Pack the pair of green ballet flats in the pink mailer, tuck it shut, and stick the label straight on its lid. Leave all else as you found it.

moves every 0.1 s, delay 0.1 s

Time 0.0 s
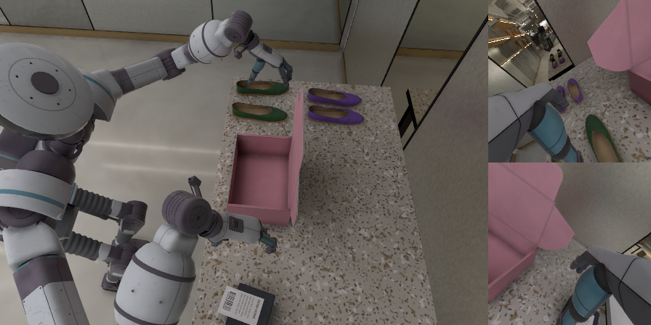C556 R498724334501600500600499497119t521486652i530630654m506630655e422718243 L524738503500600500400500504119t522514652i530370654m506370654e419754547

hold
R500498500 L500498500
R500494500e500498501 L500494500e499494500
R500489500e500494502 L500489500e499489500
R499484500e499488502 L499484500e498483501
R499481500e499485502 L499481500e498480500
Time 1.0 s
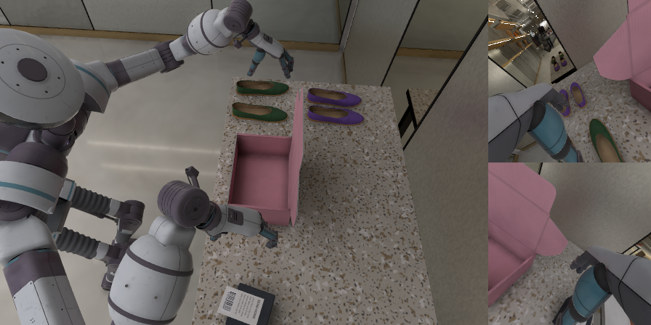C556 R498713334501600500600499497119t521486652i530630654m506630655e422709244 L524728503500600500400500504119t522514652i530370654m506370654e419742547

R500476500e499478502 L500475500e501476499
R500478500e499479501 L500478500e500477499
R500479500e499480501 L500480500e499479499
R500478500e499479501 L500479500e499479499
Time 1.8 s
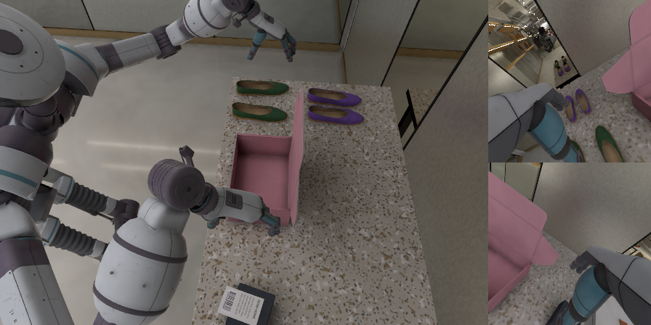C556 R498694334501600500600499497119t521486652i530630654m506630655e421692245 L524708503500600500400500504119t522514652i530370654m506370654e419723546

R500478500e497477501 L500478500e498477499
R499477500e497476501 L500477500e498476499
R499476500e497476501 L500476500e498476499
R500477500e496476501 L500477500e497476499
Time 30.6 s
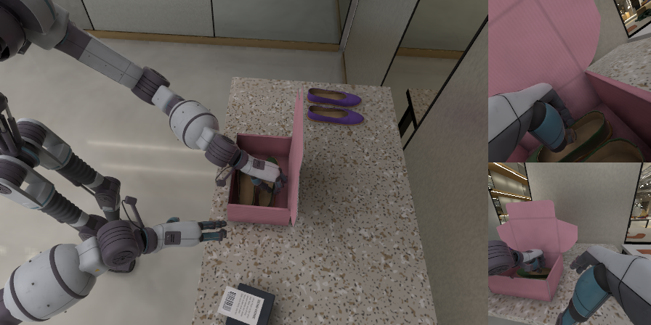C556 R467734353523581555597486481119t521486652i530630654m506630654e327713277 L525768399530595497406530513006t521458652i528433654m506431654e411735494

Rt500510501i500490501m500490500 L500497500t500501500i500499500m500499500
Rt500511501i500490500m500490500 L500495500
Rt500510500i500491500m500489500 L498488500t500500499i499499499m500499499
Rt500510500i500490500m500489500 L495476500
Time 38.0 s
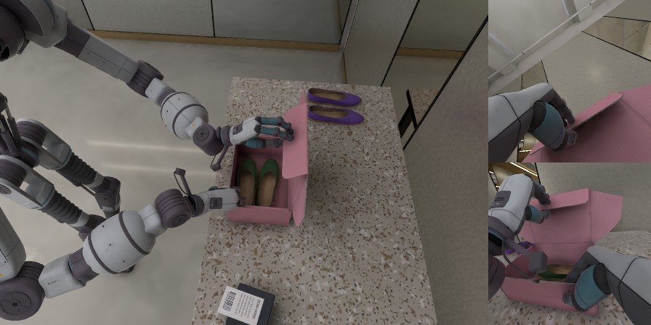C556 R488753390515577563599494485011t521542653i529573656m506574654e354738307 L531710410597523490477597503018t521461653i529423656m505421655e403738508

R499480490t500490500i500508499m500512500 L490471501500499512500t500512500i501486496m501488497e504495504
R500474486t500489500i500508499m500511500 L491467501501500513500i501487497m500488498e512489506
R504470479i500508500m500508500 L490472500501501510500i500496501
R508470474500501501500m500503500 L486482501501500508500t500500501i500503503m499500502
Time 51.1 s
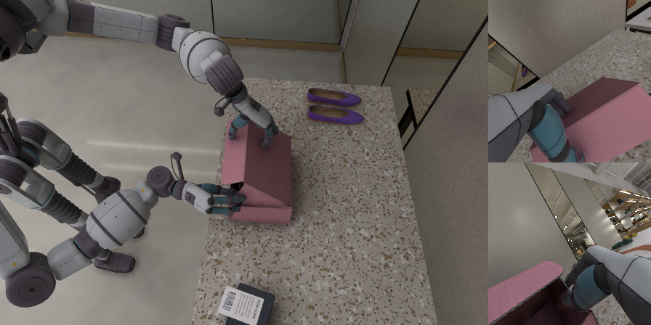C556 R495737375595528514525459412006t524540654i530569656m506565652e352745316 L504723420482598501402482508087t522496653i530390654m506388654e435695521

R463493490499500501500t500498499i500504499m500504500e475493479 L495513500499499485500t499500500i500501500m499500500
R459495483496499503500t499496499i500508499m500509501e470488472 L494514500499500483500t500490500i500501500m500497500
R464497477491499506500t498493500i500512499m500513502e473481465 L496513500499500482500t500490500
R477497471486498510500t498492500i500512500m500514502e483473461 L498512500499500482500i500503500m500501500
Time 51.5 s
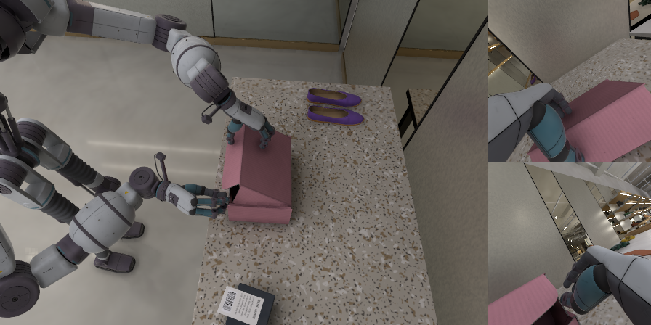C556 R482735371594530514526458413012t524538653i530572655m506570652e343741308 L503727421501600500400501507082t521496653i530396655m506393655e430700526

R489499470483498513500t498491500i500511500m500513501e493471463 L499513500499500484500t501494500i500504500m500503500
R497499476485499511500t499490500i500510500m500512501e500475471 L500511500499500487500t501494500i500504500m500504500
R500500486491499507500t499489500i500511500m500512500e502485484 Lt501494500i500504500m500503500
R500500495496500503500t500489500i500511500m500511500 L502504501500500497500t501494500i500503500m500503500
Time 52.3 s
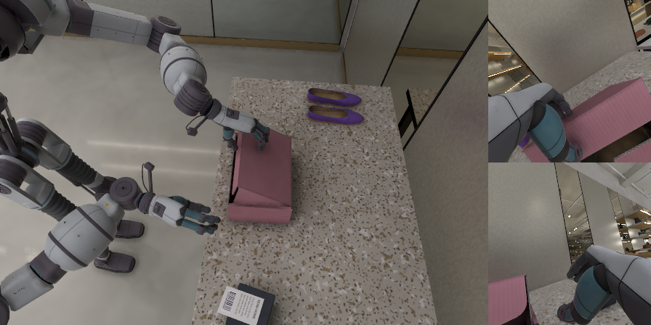C556 R474734359587549507537444426065t521515653i530600655m506601655e339729292 L503732420525597498403525507067t521488653i530402655m506398655e424705531

L500500500i500504500
Lt500493500i500505500m500502500
R500500500
hold
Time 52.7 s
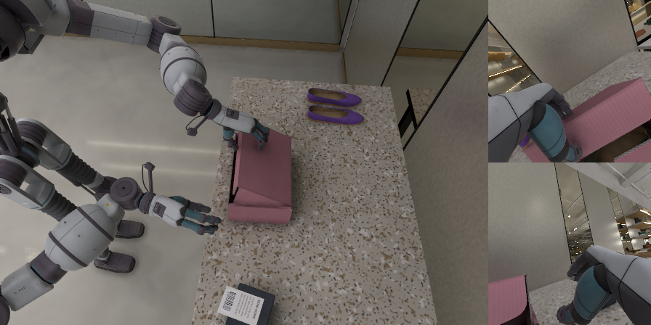C556 R475735359587549507537444426068t521514653i530602655m506603654e339730292 L503731420525597498403525507065t521487653i530403655m506400655e424705531

R500500499
R500502493498500501500 L499503500500500499500
R500504485496499503500 L497506500500500498500
R499507471492499506500 L494512500500500495500t500495499
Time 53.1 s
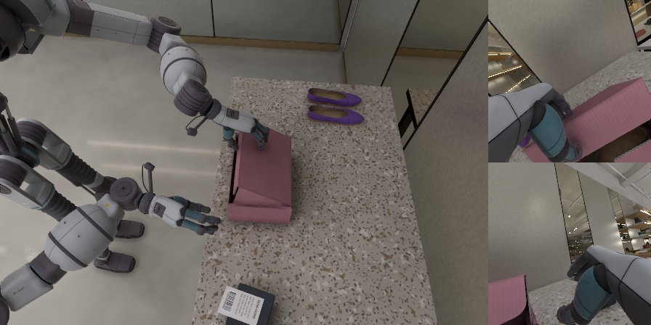C556 R474735358587549506537444426068t521514653i530602655m506603654e338729291 L503731420525597498404525507064t521486653i530403655m506401655e424705531

R499508459489499508500e493467468 L492516500500500493500t500497500i500503500
R498511451487499510500e492459464 L491519501500500493500t500498500
R499511448487498511500e492456465 L493518500500501495500t500499500i500502499m500500499
R499512447486498512500e492456468 L496515500500500501500
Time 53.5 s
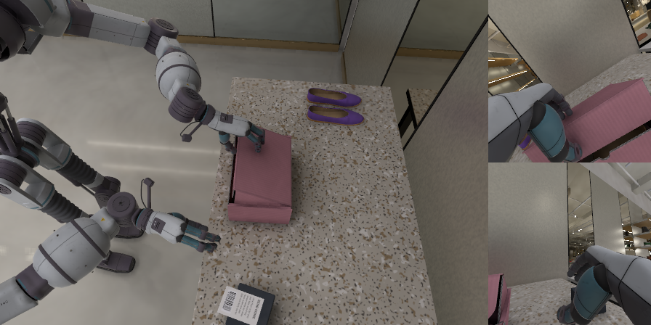C556 R474738343582558500544438435068t521514653i530602655m506603654e336717280 L501736421533594498406533507065t521487653i530402655m506400655e420709533

R499514448484498512500e494458472 L498513500500500509500
R500514450483498512500e496462477 L500509500501500515500t500497500m500501500
R500515454483498513500e498466482 L500508500501500518500
R500513464486499511500 L501508500501500520500t500498500
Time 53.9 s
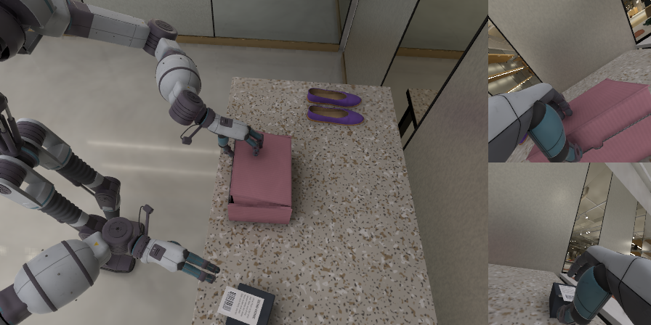C556 R473744322571569488556434451068t521514653i530602655m506603654e333700269 L499741421526597498404526507065t521487653i530403654m506400654e420710532

R500508476490499508500 L501507500501500520500i500501500
R500505488 L501508500501500520500
R500501496498500502500 L501507500501500518500i500497500m500499500e513492487
L502504500501500514500i499496500
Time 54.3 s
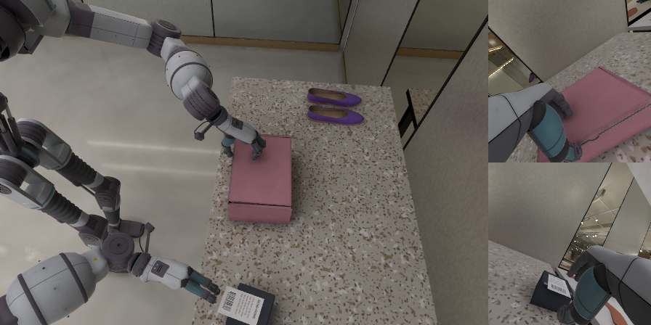C556 R472749311563575479565435461068t521514653i530602655m506603654e332693265 L498744421499600500400499507064t521486653i530403654m506400654e425707528

L502503500501500510500i499496500
hold
Li500496501
hold
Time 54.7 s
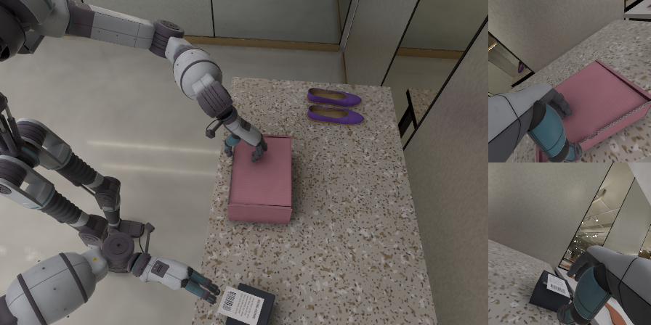C556 R472748310562575478565435461068t521514653i530602655m506603654e332693265 L498745420484599501402484507066t521486653i529400654m506399654e428705524

L500503501
hold
R503503499t500504500i500497500m500497500 L501500500
R507507498t500505500i500495500m500495500 L501493500
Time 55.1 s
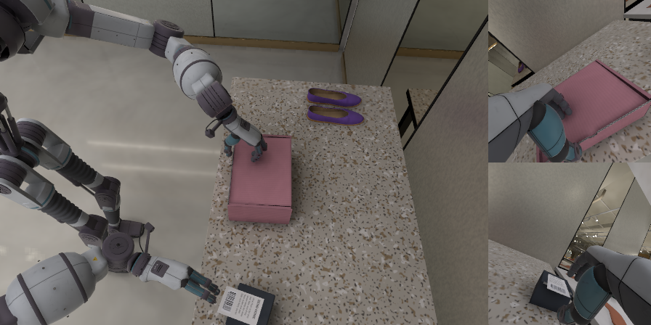C556 R472748311562575478565435461068t521514653i530602655m506603654e332693265 L498745421484599501402484507066t521485653i530400655m506399654e428705524

R513511496t500505500m500495500 L501483504499500500500i500497500
R520515494t500504500i500495500m500495500 L501472511497500498500i500500499
R524516492t500504500i500495500m500495500 L501471523495499495500i500502499
R525513492i500495500m500495500e514514509 L501476537491498492500i500502500e478493544
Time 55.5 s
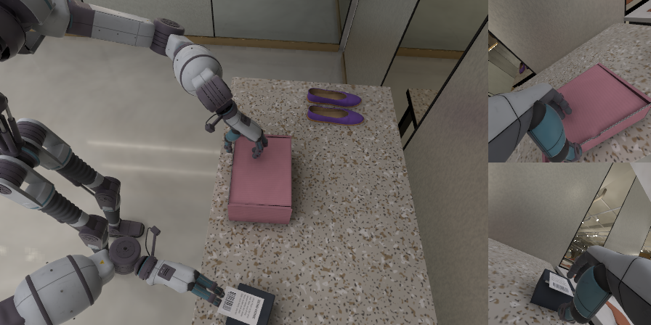C556 R477753309562575478565435461057t521519653i530597655m506597655e334697267 L498739422485599499401485508067t521485653i530397655m506399654e428703527

R522507492t500504500i500494500m500495500e513509506 L500484549488497490500e464496557
R515503495t500504500i500494500m500495500e509505504 L500488556486497489500e454496563
R508501498t500504500i500494500m500495500 L500490557485497488500e448495561
R503500499t500504500i500494500m500495500 L501490557485497488500
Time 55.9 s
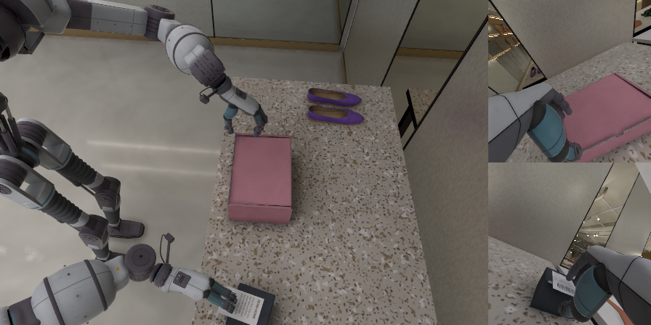C556 R486756306562575478565435461046t522523653i530589655m506591655e339701270 L499731439498599485400499505066t521485653i530399655m506399654e416701547

Rt500505500i500494500m500495500 L500491555486497488500
Rt500505500i500494500m500495500 L501493553486497488500
Rt500505500i500494500m500495500 L501494546488498490500
Rt500505500i500494500m500495500 L501496534491499493500
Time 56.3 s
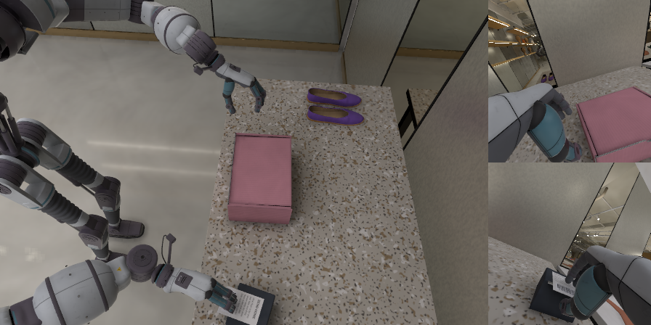C556 R487756305562575478565435461036t522528654i530583655m506585655e340702270 L500727458513594468401514501066t521485653i530399655m506399654e394697569

Rt500505500i500494500m500495500 L501497520494499495500
Rt500505500i500494500m500495500 L501500509
Rt500505500i500494500m500495500 L500501502
Rt499506500i500493500m500495500 Le501497501
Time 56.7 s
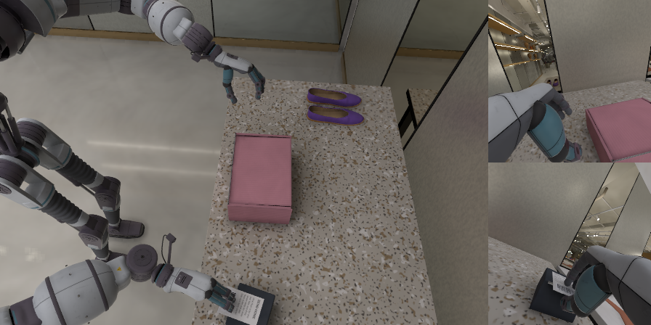C556 R487756306562575478565435461021t522534654i530575655m506578655e340702270 L501725470523588457403523497066t521485653i530399655m506399654e384693577

Rt499506500i500493500m500495500
Rt500506500i500493500m500495500
Rt500507499i500497499m500500499
Rt501504499i500496499m500498499
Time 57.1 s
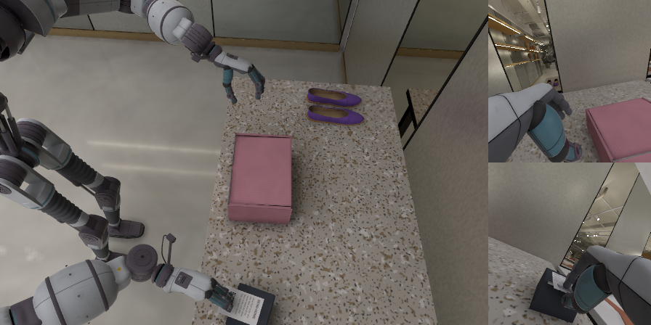C556 R487756306562575478565435462011t521539654i530568656m506573655e340702270 L501725470523588457403523497066t521485653i530399655m506399654e384692577

Rt501507497i500494497m500497498
Rt501506498m500497499
R501502500500500500500
R500501500t500504499i499494498
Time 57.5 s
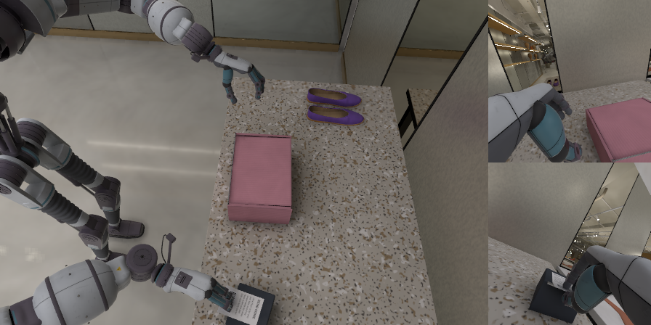C556 R487756305563575478565434462006t521542653i530566655m506573654e340702270 L501725470523588457403523496066t521485653i530399655m506399654e384693577

R499497500
R499489502t500504499
R498478505t500504499i500493498
R497465512500499500500t500505499i500494498m500499500
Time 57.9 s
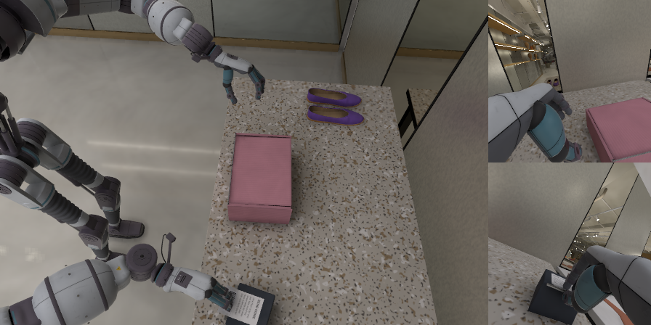C556 R487755305563575478565434462003t522544652i530566655m506571654e340701270 L501725470523588457403523496066t521485653i530399655m506399654e384693577

R499456520t501505499m500498500e506486494
R504454530500498500500t500502500i500499500m500499500e513492498
R511458540500497500500e520502504
R515464547500496500500t500501500e526513511
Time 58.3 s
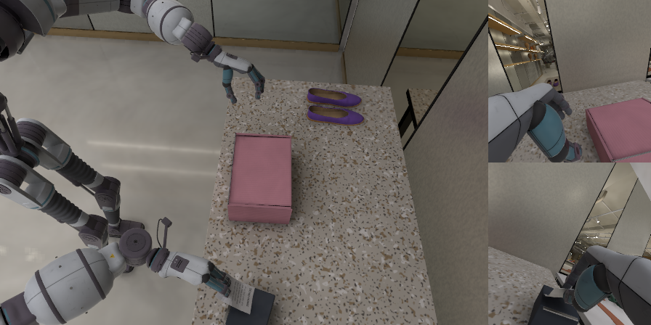C556 R486738313563574479565434463000t521546652i530562654m506570654e342696268 L501725470523588457403524496066t521485653i530399655m506399654e384692577

R519466552500496500500t500502500i500497499m500499500e532518517
R519471554500496500500e536521522
R519475556500496499500e538522526
R518484558500495499500t501503499m500498500e538524529
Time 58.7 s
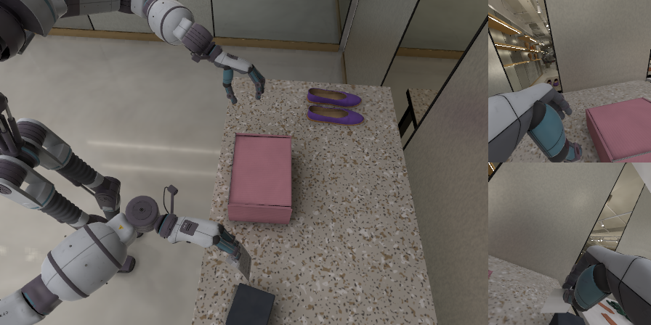C556 R493724333564575482567434466000t521546653i530562654m506569654e354703274 L501725470523588457403523496066t521485653i530399655m506399654e384692577

R518489560500495499500e538525533
R517496562500495499500t501504499i499497499e537525536
R517498563500495499500t501505499i499496499e536523539
R516501563500495500500t501506498i499495498m500498499e535521541
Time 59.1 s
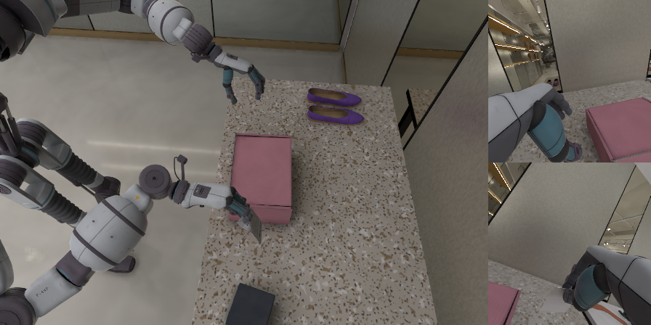C556 R501719358566574486568433470000t521546653i530562654m506568654e370713287 L501725470523588458403523496066t521485653i530399655m506399654e384693577

R517500563500495499500e534519542
R516502563500495499500t501507498i500495498e533517543
R516503563500495500500m500498499e531514543
R515506560500495500500t501507498e528512542
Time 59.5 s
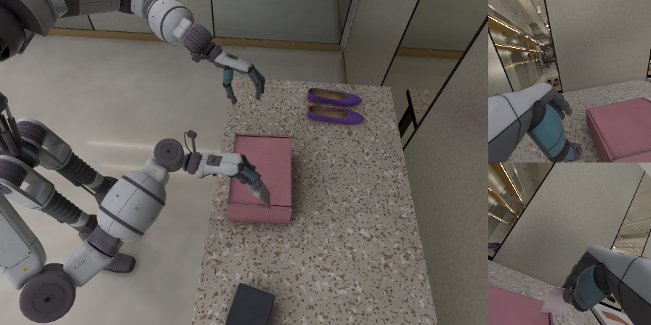C556 R508720383567573490570433475000t521546653i530561654m506568654e384721304 L501725470523588458403523496066t521485653i530399655m506399654e384693577

R513509556500496499500e523511540
R508515545500496499500t501508498i499494498m500497499e515511532
R502516531501497500500t501510498i499493498e506509521 L500499500
R495518516501498501500t501508498i500494498
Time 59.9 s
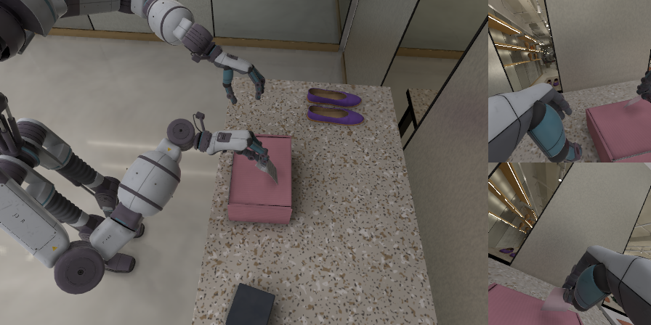C556 R513723406568573494571432480000t521546653i530561654m506567654e394726320 L501725470523588458403523496066t521485653i530399655m506399654e384693577

R489517506501499502500t500507498i500494498m500498499
R487515501500500503500
R490511500500500504500
R494507500
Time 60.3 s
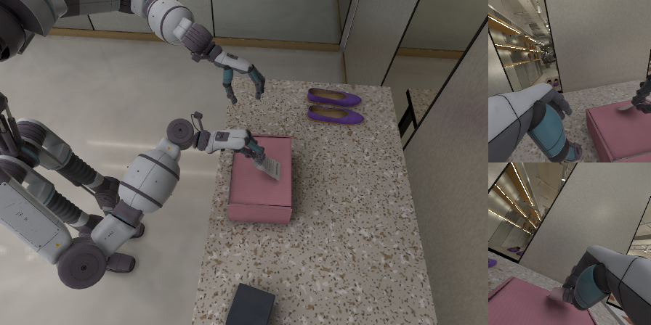C556 R511729411567575495572434480000t522546653i530561655m505567654e392729323 L501725470523588457403523496066t521485653i530399655m506399654e384693577

hold
Ri500496498
hold
hold
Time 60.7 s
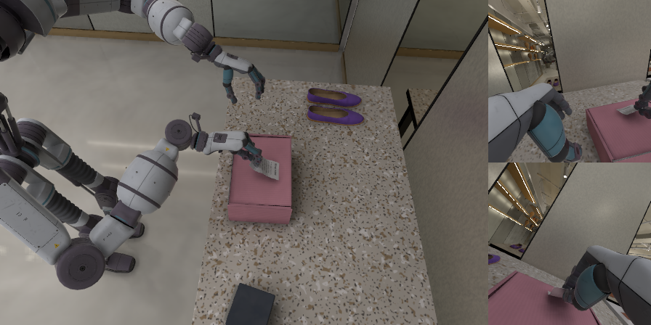C556 R509732411564576495574436480000t521546653i530560654m505567654e391729322 L501725470523588457403523496066t521485653i530399655m506399654e384693577

R500501500504500500500
R500502499508499500500
R500503499511498500500t500509497i500499500e491502493
R500503499510498499500
